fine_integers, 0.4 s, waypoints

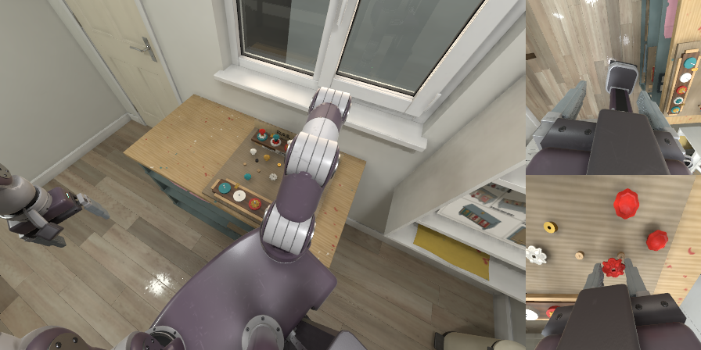R 198 -488 69, 0 0 -100, -87 -50 0, 40. L 414 176 395, 0 0 -100, 0 -100 0, 94. Base. Head -43 57. Camera -8 -50 881, 40 -36 -84, -68 -73 0
19756,-48825,6911,27185,-15718,91,4016,41396,17563,39521,-31395,0,17,9400,0,0,0,-7453,10006

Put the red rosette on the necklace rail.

30113,-38834,9109,26249,-17294,-4,3413,41503,17632,39470,-31416,1,14,9400,0,1,1,-7447,10005
